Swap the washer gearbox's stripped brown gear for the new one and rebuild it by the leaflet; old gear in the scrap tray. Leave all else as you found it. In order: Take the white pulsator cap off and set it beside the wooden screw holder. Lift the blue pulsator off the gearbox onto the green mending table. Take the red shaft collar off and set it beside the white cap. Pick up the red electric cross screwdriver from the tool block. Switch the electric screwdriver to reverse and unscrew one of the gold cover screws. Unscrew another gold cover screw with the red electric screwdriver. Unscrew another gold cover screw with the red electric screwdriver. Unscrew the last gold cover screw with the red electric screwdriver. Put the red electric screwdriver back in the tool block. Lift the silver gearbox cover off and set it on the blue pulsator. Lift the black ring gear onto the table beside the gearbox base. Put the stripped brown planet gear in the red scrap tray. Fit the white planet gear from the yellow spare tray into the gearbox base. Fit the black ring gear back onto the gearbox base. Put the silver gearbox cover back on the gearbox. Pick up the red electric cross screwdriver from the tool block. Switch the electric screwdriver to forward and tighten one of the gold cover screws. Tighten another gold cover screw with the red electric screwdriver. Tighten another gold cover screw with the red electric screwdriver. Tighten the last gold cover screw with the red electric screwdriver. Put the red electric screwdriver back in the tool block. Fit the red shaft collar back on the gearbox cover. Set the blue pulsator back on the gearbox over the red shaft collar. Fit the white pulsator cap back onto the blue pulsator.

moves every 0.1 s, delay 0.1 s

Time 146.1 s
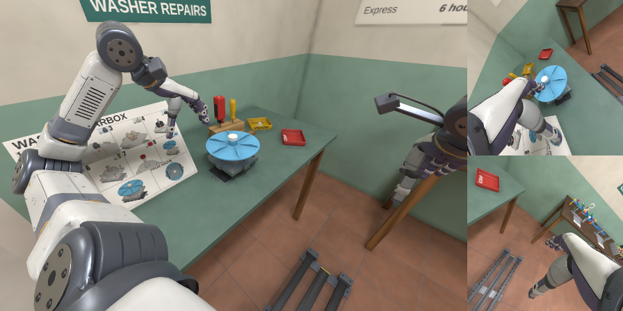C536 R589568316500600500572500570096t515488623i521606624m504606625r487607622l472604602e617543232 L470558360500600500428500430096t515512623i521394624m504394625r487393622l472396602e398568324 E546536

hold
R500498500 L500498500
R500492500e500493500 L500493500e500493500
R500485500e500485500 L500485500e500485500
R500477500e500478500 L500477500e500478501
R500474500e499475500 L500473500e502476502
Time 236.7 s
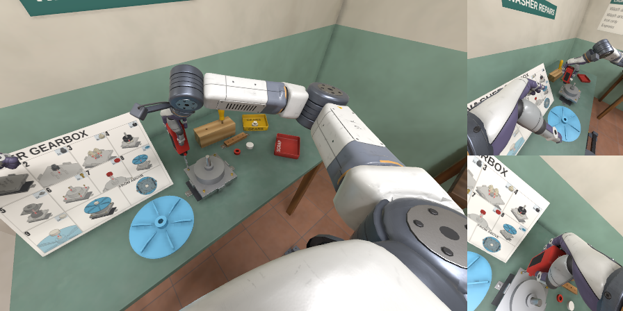C548 R456596353497600497438500578036t515521624i521572625m504572625r488569621l472568609e554564346 L389570292574568503497507400096t515512623i521394624m504394625r487393622l472396602e367571193 E472548

hold
R501508501
R500508500
hold
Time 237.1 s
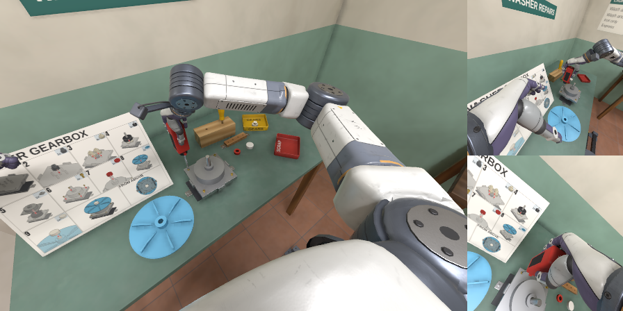C548 R456595353497600497438500578036t515521624i521572625m504572625r488569621l472568609e554564345 L389570292574568503497507400096t515512623i521394624m504394625r487393622l472396602e367571193 E472548

hold
hold
hold
hold
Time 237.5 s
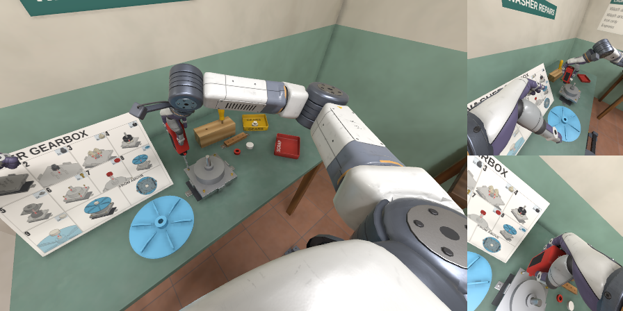C548 R456595353497600497438500578036t515521624i521572625m504572625r488569621l472568609e554564346 L389570292574568503497507400096t515512623i521394624m504394625r487393622l472396602e367571193 E472548

Rt502533489i499480494m499490497r501496499
hold
hold
R501509501
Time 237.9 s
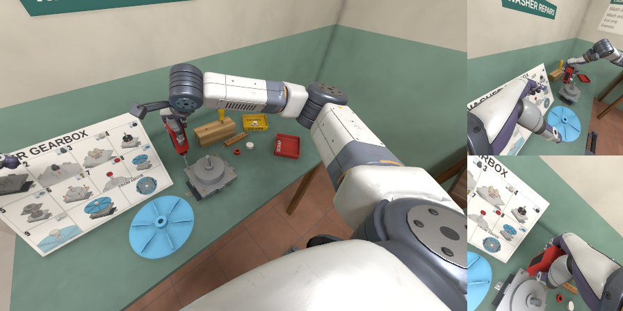C548 R456595353497600497438500578036t515521624i520571625m503571625r488569621l472568609e554564346 L389570292574568503497507400096t515512623i521394624m504394625r487393622l472396602e367571193 E472548

R501508501
hold
hold
R501508500
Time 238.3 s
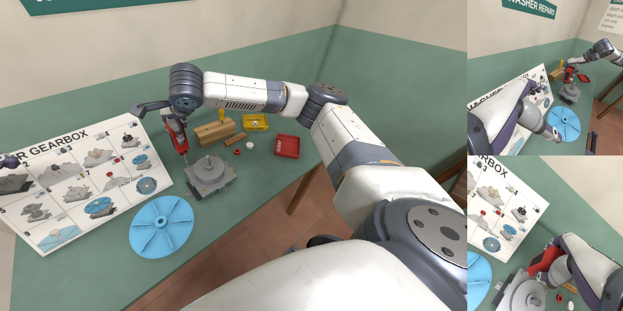C548 R456595353497600497438500578036t515521624i520571625m503571625r488569621l472568609e554563346 L389570292574568503497507400096t515512623i521394624m504394625r487393622l472396602e367571193 E472548

hold
R501508501
R501508501
hold
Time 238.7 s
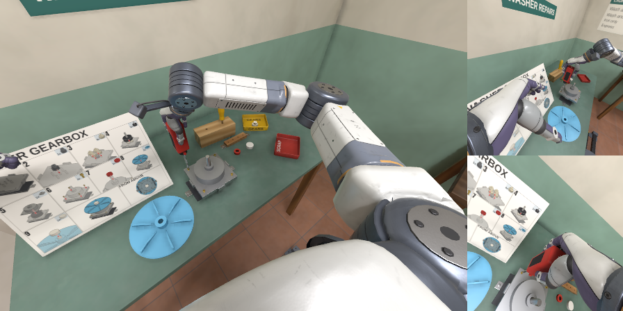C548 R456595353497600497438500578036t515521624i520571625m503571625r488569621l472568609e554563346 L389570292574568503497507400096t515512623i521394624m504394625r487393622l472396602e367571193 E472548

hold
R501508501
hold
R500508501
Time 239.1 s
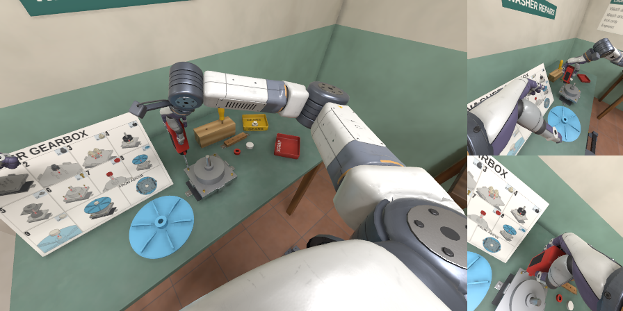C548 R456594353497600497438500578036t515521624i520571625m503571625r488569621l472568609e554563346 L389570292574568503497507400096t515512623i521394624m504394625r487393622l472396602e367571193 E472548

R500508500
R500507500
hold
hold
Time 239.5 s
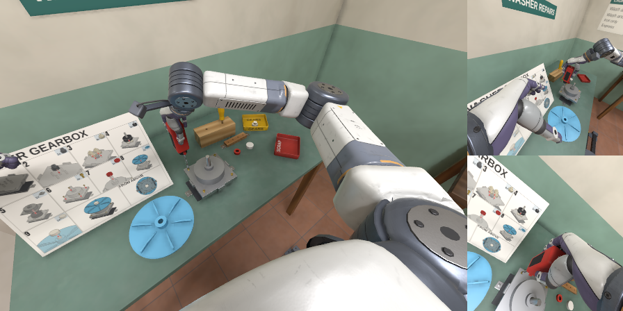C548 R456595353497600497438501578036t515521624i520571625m503571625r488569621l472568609e554563345 L389570292574568503497507400096t515512623i521394624m504394625r487393622l472396602e367571193 E472548

hold
Rt500533489m501491497
hold
hold
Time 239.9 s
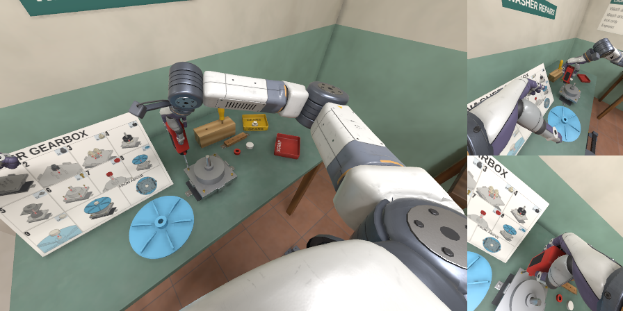C548 R456595353497600497438501578036t515521624i520571625m503572625r488569621l472568609e554563345 L389570292574568503497507400096t515512623i521394624m504394625r487393622l472396602e367571193 E472548

hold
R501508501
hold
hold
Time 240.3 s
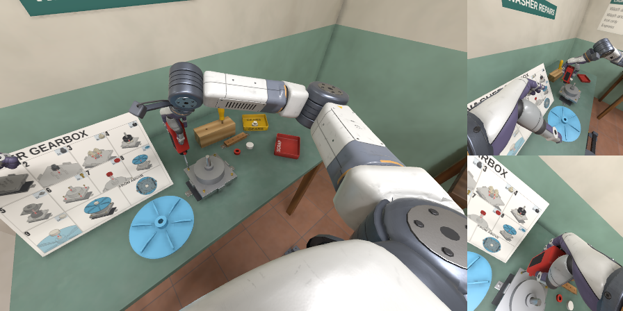C548 R456595353497600497438501578036t515521624i520571625m504572625r488569621l472568609e554563345 L389570292574568503497507400096t515512623i521394624m504394625r487393622l472396602e367571193 E472548

hold
hold
hold
hold
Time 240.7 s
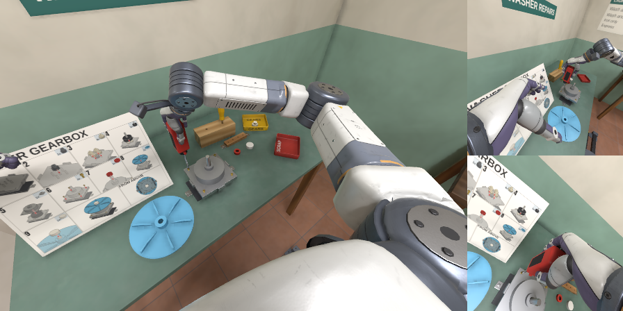C548 R456595353497600497438501578036t515521624i520571625m504572625r488569621l472568609e554563346 L389570292574568503497507400096t515512623i521394624m504394625r487393622l472396602e367571193 E472548

hold
hold
hold
hold
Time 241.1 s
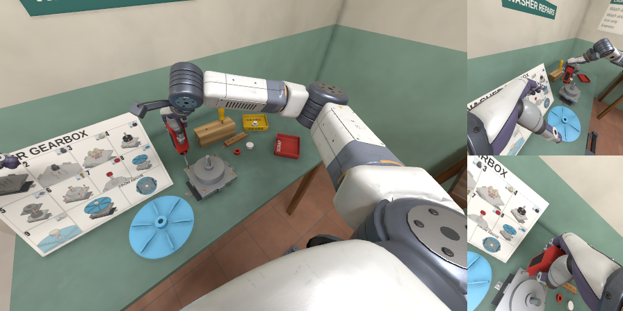C548 R456595353497600497438501578036t515521624i520571625m504572625r488569621l472568609e554563346 L389570292574568503497507400096t515512623i521394624m504394625r487393622l472396602e367571193 E472548

hold
R500507500
hold
hold
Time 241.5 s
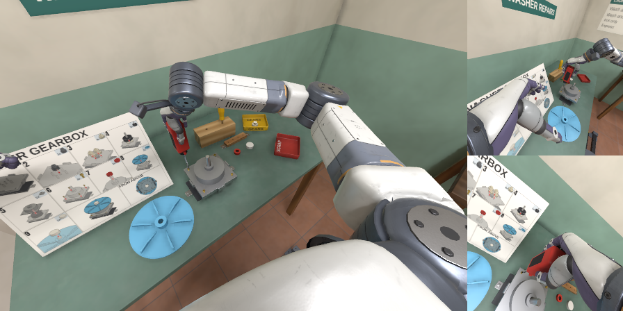C548 R456595353498600497438501578036t515521624i520571625m504572625r488569621l472568609e554563346 L389570292574568503497507400096t515512623i521394624m504394625r487393622l472396602e367571193 E472548

hold
hold
hold
hold
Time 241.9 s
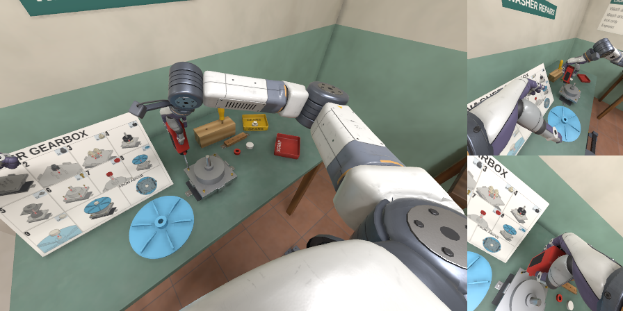C548 R456595353498600497438501578036t515521624i520571625m504572625r488569621l472568609e554563345 L389570292574568503497507400096t515512623i521394624m504394625r487393622l472396602e367571193 E472548

hold
hold
R501505501t501532490i500481495
R501503500t501531491i500482495m500491498
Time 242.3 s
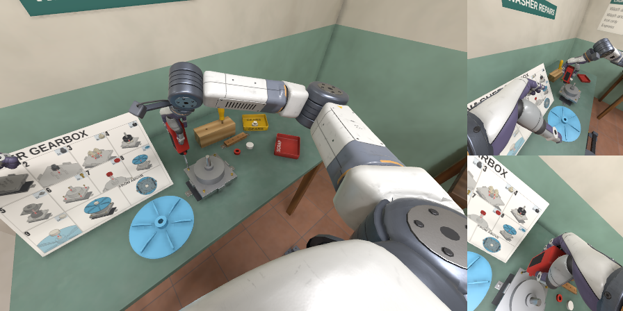C548 R456595353498600497438501578036t515521624i520571625m504572625r488569621l472568609e554563345 L389570292574568503497507400096t515512623i521394624m504394625r487393622l472396602e367571193 E472548

R500500500
R500498500t501529492m500492498r501497499
R500496500
R500494500i500483496
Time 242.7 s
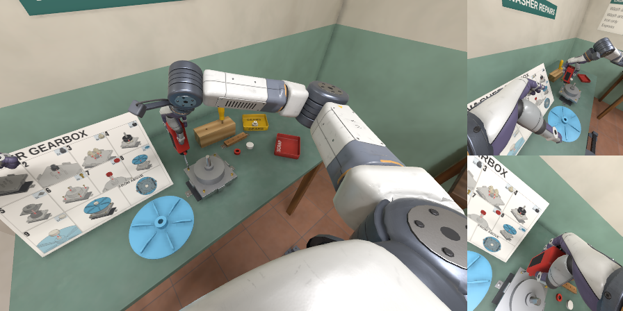C548 R456594353498600497438502578036t514520624i521571625m503572625r488570621l472568609e554563345 L389570292574568502497507400096t515512623i521394624m504394625r487393622l472396602e367571192 E472548

R500492500
R500492500
R500492500
R500493501t501529492
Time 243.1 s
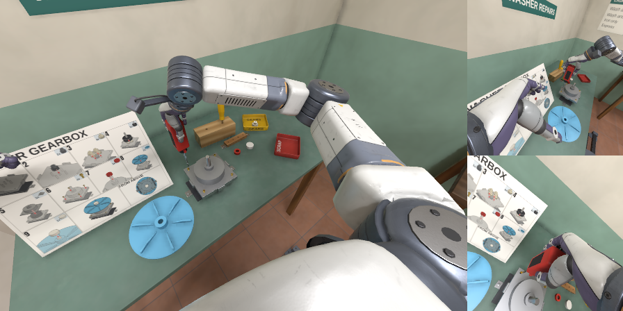C548 R456592353498600497438501578036t514520624i521571626m503572625r488570621l472568609e554562345 L389570292574568502497507400096t515512623i521394624m504394625r487393622l472396602e367571192 E472548

R502493510
R505493522
R509494538501502500500
R511497550501503500500
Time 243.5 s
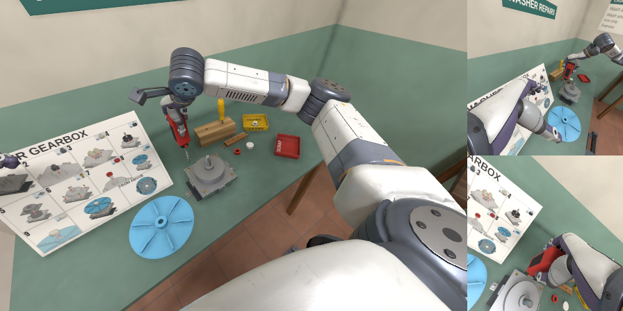C548 R458590358498600497438501578036t514520624i521571626m504572625r488570621l472568609e555561345 L389570292574568502497507400096t515512623i521394624m504394625r487393622l472396602e367571192 E472548

R512499556500503500500
R512499558500503500500
R512498558501503500500e501496500
R512498558501503500500e495495501
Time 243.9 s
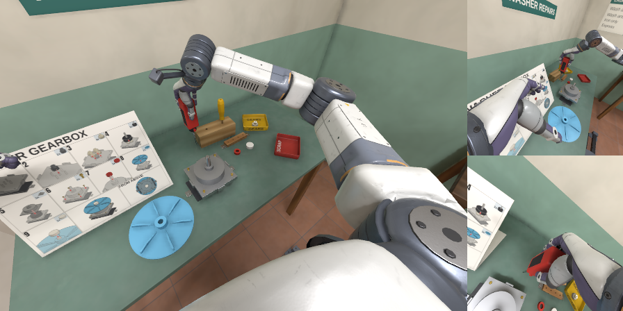C548 R462589380498600497441502581036t514520624i521571626m503572625r488570621l472568609e557561345 L389570292574568502497507400096t515512623i521394624m504394625r487393622l472396602e367571192 E472548

R512499557501503500500t503529492i499484496r500497500e492496501
R511499555501503500500e488496501
R509499547e486497501
R507498536501502500500e489496500
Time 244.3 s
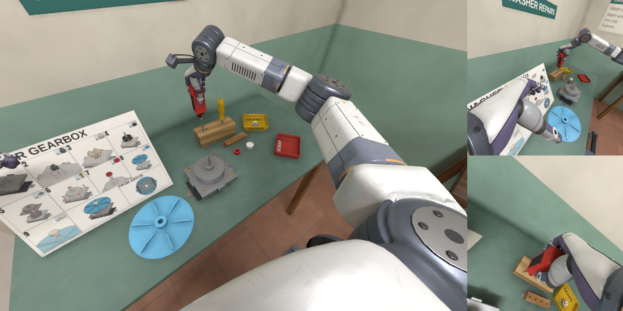C548 R467589401498600497444502583036t515520624i521572626m503572625r488570622l472568609e554559345 L389570292574568502497507400096t515512623i521394624m504394625r487393622l472396602e367571192 E472548

R504498520i500483495r501496499
L500500499
hold
hold
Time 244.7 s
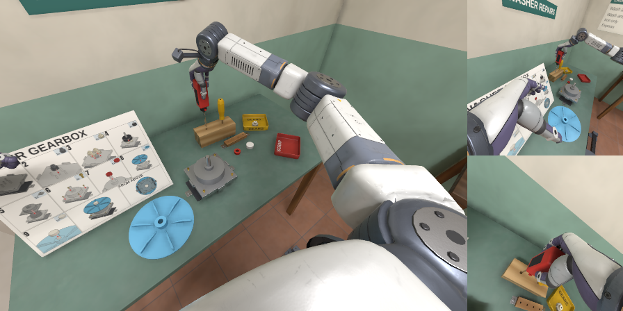C548 R468589409498600498445501584036t515520624i521571625m503572625r488570622l472568609e551558345 L389570292574568502497507400096t515512623i521394624m504394625r487393622l472396602e367571192 E472548

hold
hold
R500501499
R501502499
R501504500
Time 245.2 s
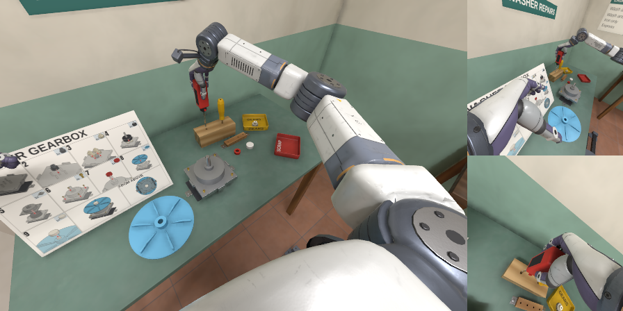C548 R468589409498600498445501584036t515520624i521571625m503572625r488570622l472568609e551558345 L389570292574568502497507400096t515512623i521394624m504394625r487393622l472396602e367571192 E472548

R501504500
R501505500
R501505499
R500505499
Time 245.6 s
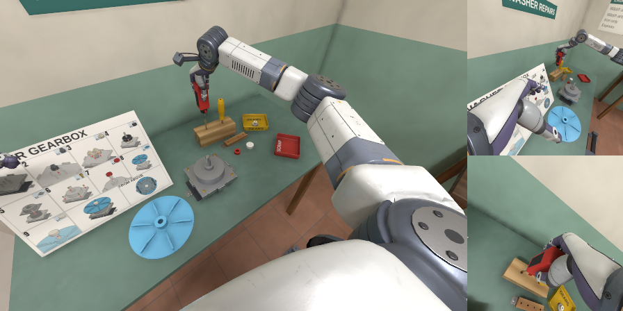C548 R468591409498600498445501584036t515520624i521571625m503572625r488570622l472568609e551559345 L389570292574568502497507400096t515512623i521394624m504394625r487393622l472396602e367571192 E472548

R500505500
R500503500
R500501500
hold
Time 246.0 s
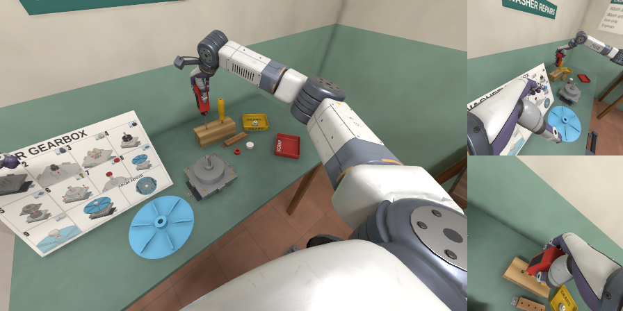C548 R468594409498600498445501584036t515520624i521571625m503572625r488570622l472568609e551560345 L389570292574568502497507400096t515512623i521394624m504394625r487393622l472396602e367571192 E472548

hold
hold
hold
R500498499
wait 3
R500506500
R500514500
R500520499
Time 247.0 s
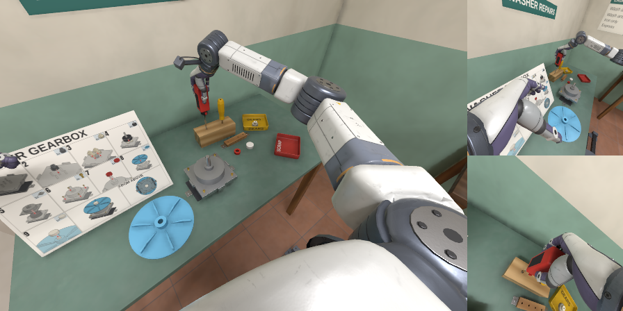C548 R468594409498600498445501584036t515520624i521571625m503572625r488570622l472568609e552561345 L389570292574568502497507400096t515512623i521394624m504394625r487393622l472396602e367571192 E472548

R500520499
R500519499
R500516500
R500513500
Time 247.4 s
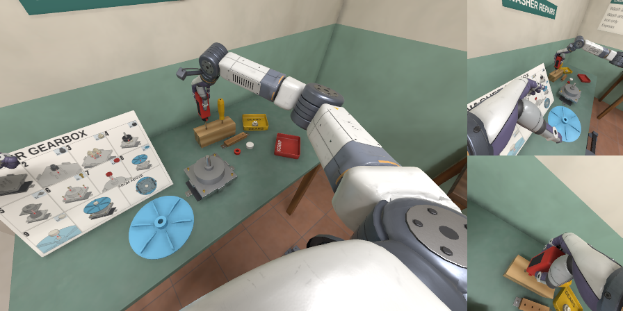C548 R468602409498600498445501584036t515520624i521571625m503572625r488570622l472568609e552565345 L389570292574568502497507400096t515512623i521394624m504394625r487393622l472396602e367571192 E472548

R500509500
R500507499
R500505499
R500503499
